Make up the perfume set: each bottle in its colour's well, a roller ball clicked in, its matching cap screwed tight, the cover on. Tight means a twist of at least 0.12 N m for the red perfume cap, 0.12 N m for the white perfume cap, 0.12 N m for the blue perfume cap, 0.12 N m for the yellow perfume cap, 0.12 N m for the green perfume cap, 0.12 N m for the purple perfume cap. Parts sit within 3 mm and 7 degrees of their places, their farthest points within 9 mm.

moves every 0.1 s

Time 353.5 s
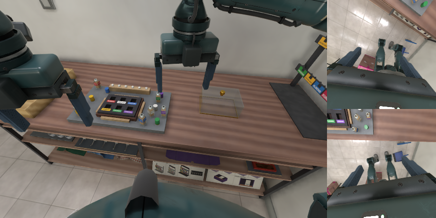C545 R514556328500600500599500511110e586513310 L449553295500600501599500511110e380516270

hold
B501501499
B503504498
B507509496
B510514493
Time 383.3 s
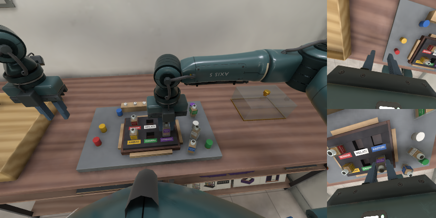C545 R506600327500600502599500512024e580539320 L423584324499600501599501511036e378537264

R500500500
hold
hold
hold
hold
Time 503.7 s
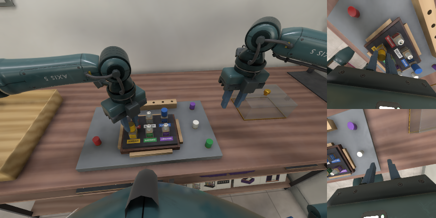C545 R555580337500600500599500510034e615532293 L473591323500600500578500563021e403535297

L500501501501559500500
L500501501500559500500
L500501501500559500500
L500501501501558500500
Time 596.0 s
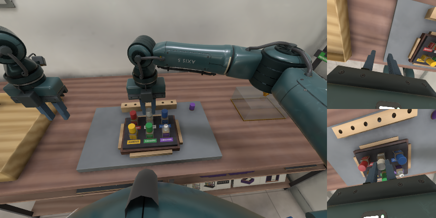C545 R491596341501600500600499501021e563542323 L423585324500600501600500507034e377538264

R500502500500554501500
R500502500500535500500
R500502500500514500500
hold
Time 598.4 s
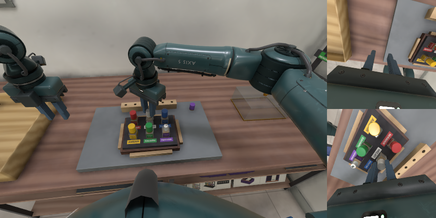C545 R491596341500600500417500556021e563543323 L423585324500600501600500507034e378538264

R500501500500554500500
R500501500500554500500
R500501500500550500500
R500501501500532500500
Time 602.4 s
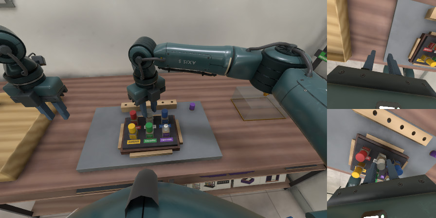C545 R491596341500600500567500575029e564542322 L423585324500600501600500507034e378538264

R500500500500465500500
R500500500500486500500
hold
hold
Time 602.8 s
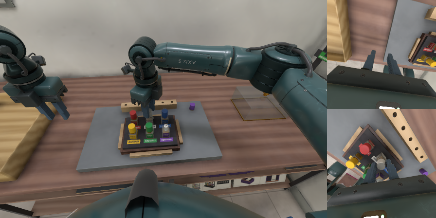C545 R491596341500600500540500592029e564542322 L423585324500600501600500507034e378538264

R500500500500500500471
hold
hold
hold
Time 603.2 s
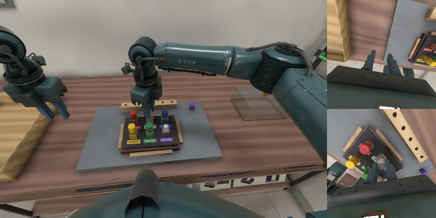C545 R491596341500600500540500592021e564542322 L423585324500600501600500507034e378538264

R500500500500504500500
R500501500500523500500
R500502500500545500500
R500502500500556500500
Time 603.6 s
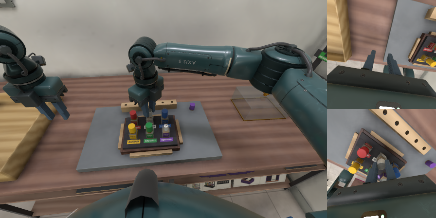C545 R491596341500600500567500575021e564542323 L423585324500600501600500507034e378538264

R500502500500558500500
R500502500500559500500
R500502500500559500500
R500502501500559500500
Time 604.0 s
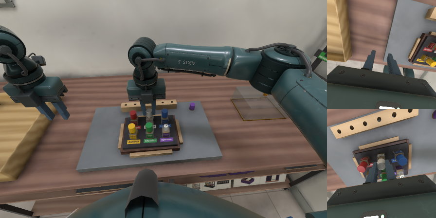C545 R491596340500600501600500501021e563543323 L423585324500600501600500507034e378538264

R500502501499559500500
R500502501500559500500e500498500
R501502500500559500500
R501502500500559500500
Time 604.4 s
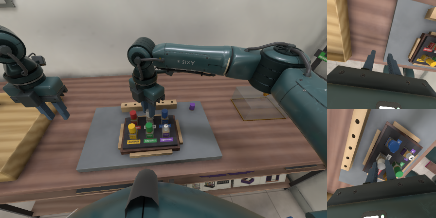C545 R490596340501600500568500426021e563542323 L423585324500600501600500507034e378538264

R501502501500559500500
R501502501500558500500
R501502500500558500500
R501502500500559500500
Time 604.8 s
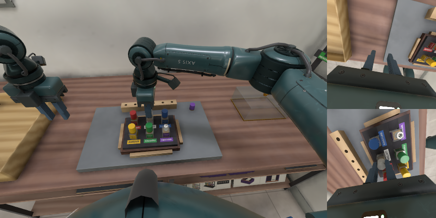C545 R491596341500600500491500400021e563543323 L423585324500600501600500507034e378538264

R500502500500559500500
R500502500500559500500
R501502500500559500500
R501502500500559500500
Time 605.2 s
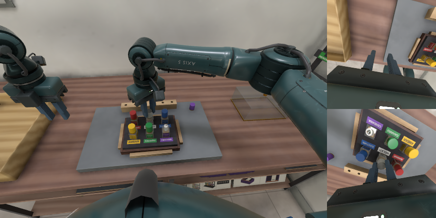C545 R491596340500600500420500440021e563543323 L423585324500600501600500507034e378538264

R501502500500558500500
R500502500500558499500
R500502500499559499500
R500501500499559500500
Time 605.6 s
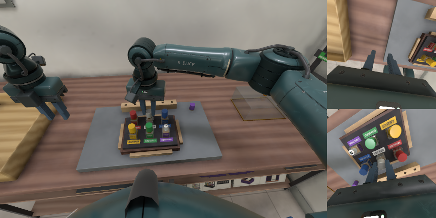C545 R490596341501600500402501519021e563543323 L423585324500600501600500507034e378538264

R501501500500559500500
R501501500500559500500
R500501500500559500500
R500501500500558500500
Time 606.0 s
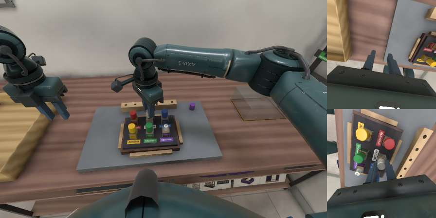C545 R491596341500600500449500586021e564544322 L423585324500600501600500507034e378538264

R500501500500554500500
R500501500500536500500
hold
hold
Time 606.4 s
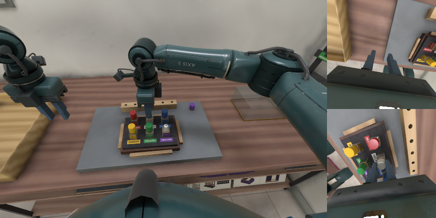C545 R491596340500600501499499600021e563545322 L423585324500600501600500507034e378538264

hold
R500501501500500500510
R500501501500500500508
hold
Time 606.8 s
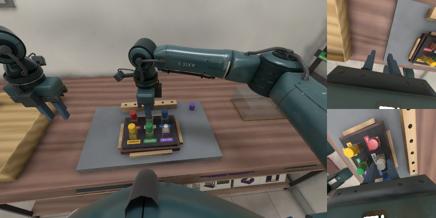C545 R491597341500600500499500600030e563545322 L423585324500600501600500507034e378538264

hold
R500499499500488500500
R500499500500466500500
R500499500500448499500
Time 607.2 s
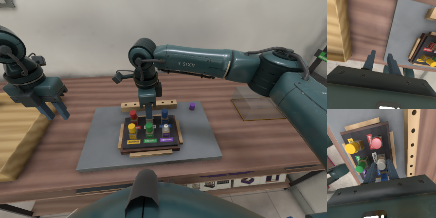C545 R491597340500600500478500597029e563545322 L423585324500600501600500507034e378538264

R500499500500442499500
R500499500500441500500
R500500500500441500500
R500500500500441500500
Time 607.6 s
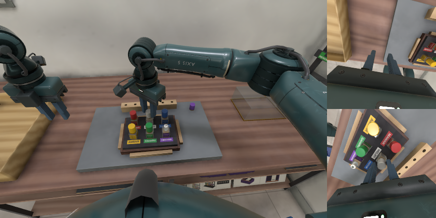C545 R491596341501600500413501549029e563544322 L423585324500600501600500507034e378538264

R500500500500442500500
R500500500500442500500
R500500500500442500500
R500500500500441500500
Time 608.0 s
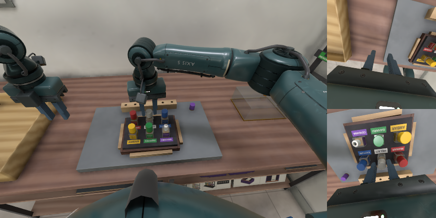C545 R491596340501600500405501469029e563543322 L423585324500600501600500507034e378538264

R500500500500441500500
R500500500500441500500
R500500500500442500500
R500500500500442500500
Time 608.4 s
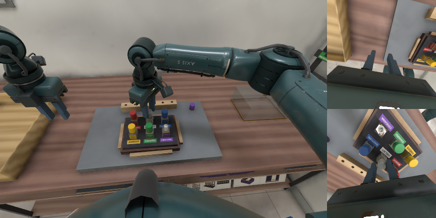C545 R491596341501600500460500408029e563543322 L423585324500600501600500507034e378538264

R500500500500442500500
R500500500500441500500
R500501500500441500500
R500501500500441500500
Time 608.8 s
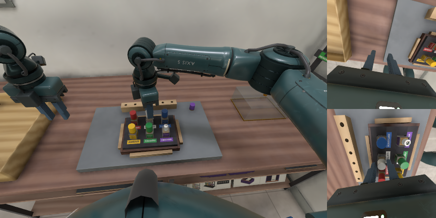C545 R491596341501600500541500409029e563543322 L423585324500600501600500507034e378538264

R500500500500441500500
R500500500500441500500
R500500500500442500500
R500500500500442500500
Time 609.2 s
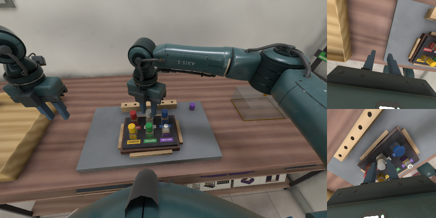C545 R491596340501600500595500469029e563543323 L423585324500600501600500507034e378538264

R500500500500441500500
R500500500500441500500
R500500500500441500500
R500500500500441500500
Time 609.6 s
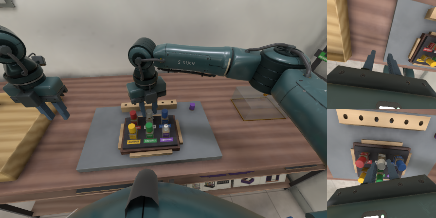C545 R491596340500600500586500550029e563543322 L423585324500600501600500507034e378538264

R500500500500442500500
R500500501501454500500
R500500500501476500500
hold
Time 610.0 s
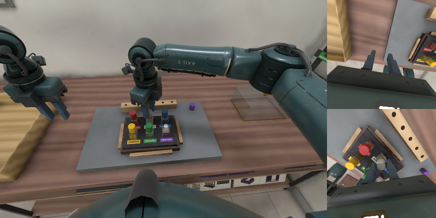C545 R491596341500600501541499591029e563543322 L423585324500600501600500507034e378538264

hold
hold
R500500500500500500471
hold
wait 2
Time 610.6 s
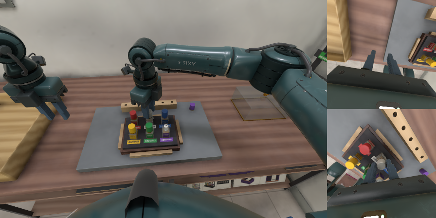C545 R491596340500600501540499592027e563542322 L423585324500600501600500507034e378538264

hold
hold
hold
hold
R500500500499513500500
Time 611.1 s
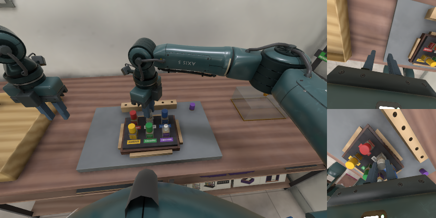C545 R491596340500600501540499592021e563542322 L423585324500600501600500507034e378538264

R500501500499535500500
R500501500500552500500
R500501500500557500500
R500501500500558500500
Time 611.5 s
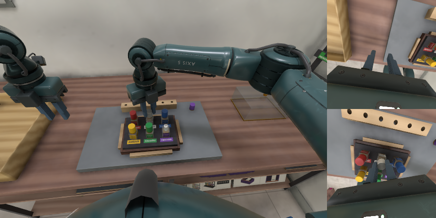C545 R491597340501600500591499542021e563543323 L423585324500600501600500507034e378538264

R500501501500559500500
R500501501500559500500
R500501501500559501500e502497500
R500501501500559501500
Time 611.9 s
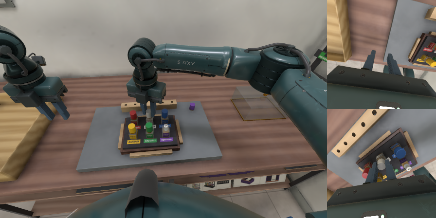C545 R491597340501600500592499460021e563543323 L423585324500600501600500507034e378538264

R500501501500559500500
R500501501500559500500
R500501500501559500500
R501501500501558500500
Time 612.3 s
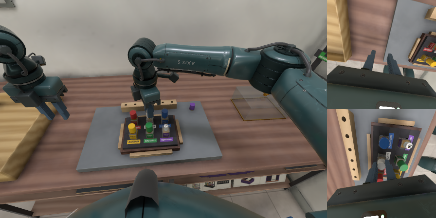C545 R491597340501600500532500405021e563542323 L423585324500600501600500507034e378538264

R501501501500558500500
R501501501500559500500
R500501501500559500500
R500501500500559499500
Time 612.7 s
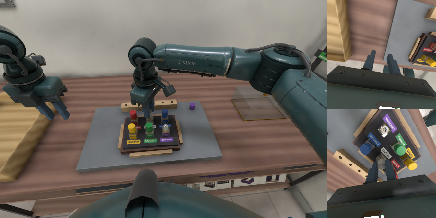C545 R491597340500600500451500413021e563543323 L423585324500600501600500507034e378538264

R501501500500559499500
R501501500501559499500
R501501500500559500500
R501501501500559500500
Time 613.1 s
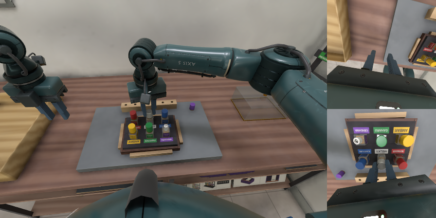C545 R491597341500600500402500478021e563543323 L423585324500600501600500507034e378538264

R500501500500558500500
R500501500500558499500
R500501500500559499500
R500501500500559500500
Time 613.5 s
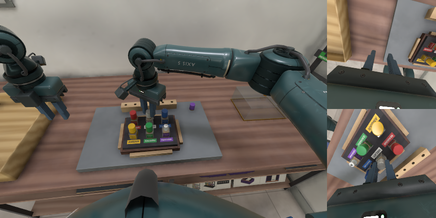C545 R491597341500600500418500558021e563544322 L423585324500600501600500507034e378538264

R501501500500558500500
R500501500499558500500
R500501500499559500500
R500501500500547500500
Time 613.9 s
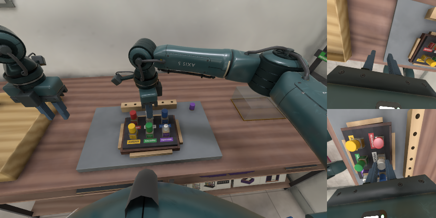C545 R491597341500600500487500599021e563544322 L423585324500600501600500507034e378538264

R500500500500524500500
hold
hold
R500500500500500499510
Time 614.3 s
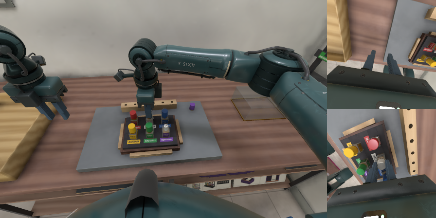C545 R491597341500600500499500600021e563544322 L423585324500600501600500507034e378538264

R500500500500500499507
R500500500500500500500
hold
R500500500500496500500
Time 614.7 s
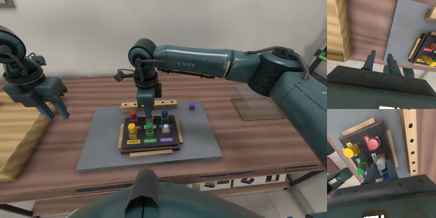C545 R491597340501600500499500600028e563544322 L423585324500600501600500507034e378538264

R500499500500477500500
R500499500500456500500
R500499500500444500500
R500500500500442500500
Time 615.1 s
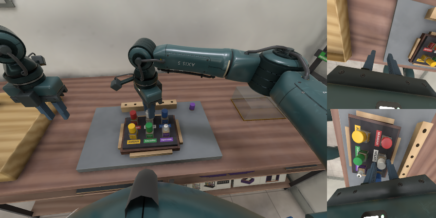C545 R491597340501600500441500581028e563544322 L423585324500600501600500507034e378538264

R500500500500441500500
R500500500500441500500
R500500500500441500500
R500500500500441500500
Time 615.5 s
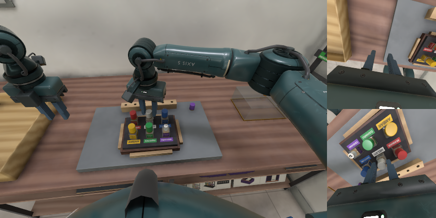C545 R491597341501600500400501510028e563544322 L423585324500600501600500507034e378538264

R500500500500442500500
R500500500500442500500
R500500500500442500500
R500500500500441500500
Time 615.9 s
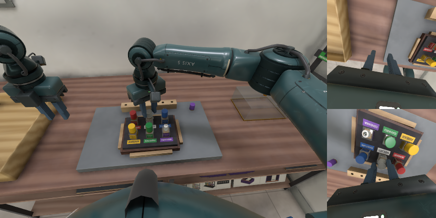C545 R491597341501600500426501433028e563543322 L423585324500600501600500507034e378538264

R500500500500441500500
R500500500500442500500
R500500500500441500500
R500500500500445500500
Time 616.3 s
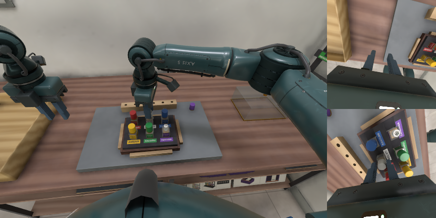C545 R491597341501600500499500400028e563543322 L423585324500600501600500507034e378538264

R500500500500464500500
hold
hold
hold
R500500500500500501489
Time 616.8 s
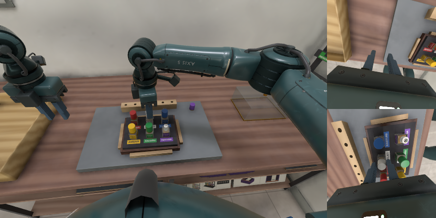C545 R491597341501600500521500402028e563543322 L423585324500600501600500507034e378538264

hold
R500500500500500500500
hold
R500501500500512500500
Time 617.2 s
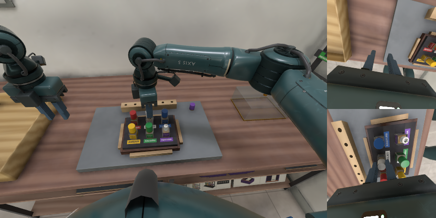C545 R491597341500600500521500402022e563543322 L423585324500600501600500507034e378538264

R500502500500534500494
R500502500500551500500
R500503500500557500500
R500503500500558500500
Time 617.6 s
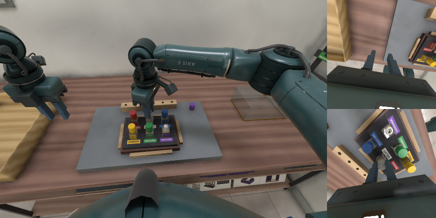C545 R491597341501600500461501408022e563543323 L423585324500600501600500507034e378538264

R500502501500557500500
R500502501500557500500
R500502501500558501500
R500502501500558501500
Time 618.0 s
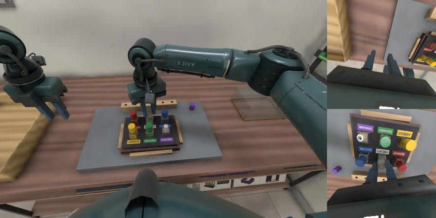C545 R491597340501600500406501465022e563544323 L423585324500600501600500507034e378538264

R500502501500558500500
R500502501500554500500
R500502501500547500500
R500502501500537500500e501497500
